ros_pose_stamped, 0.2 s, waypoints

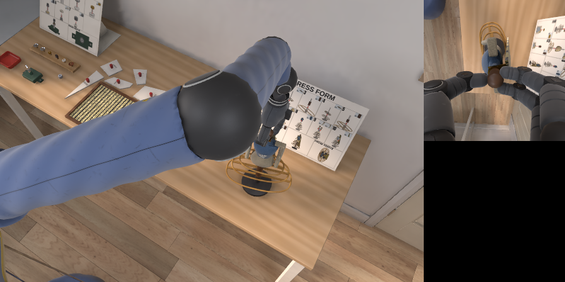R 200 -1009 1132, -1 0 -100, 65 -76 0, 16, tips 0 -21 158, 15 18 160, -15 16 160. Base. Camera -326 -639 2087, 50 -17 -85, -32 -95 0
pose: {position: {x: 0.1995, y: -1.0086, z: 1.1316}, orientation: {x: -0.939, y: -0.344, z: 0.003, w: 0.001}}
gripper: {position: 0.0157}
thumb: {thumb_x: 0.0000, thumb_y: -0.0213, thumb_z: 0.1579}
index: {index_x: 0.0152, index_y: 0.0179, index_z: 0.1595}
middle: {middle_x: -0.0152, middle_y: 0.0160, middle_z: 0.1599}
base: {forward: 0.0000, left: 0.0000, turn_left: 0.000}

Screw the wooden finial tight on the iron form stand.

pose: {position: {x: 0.2010, y: -1.0082, z: 1.1321}, orientation: {x: -0.968, y: -0.253, z: 0.006, w: -0.002}}
gripper: {position: 0.0010}
thumb: {thumb_x: 0.0000, thumb_y: -0.0143, thumb_z: 0.1541}
index: {index_x: 0.0152, index_y: 0.0120, index_z: 0.1568}
middle: {middle_x: -0.0152, middle_y: 0.0098, middle_z: 0.1570}
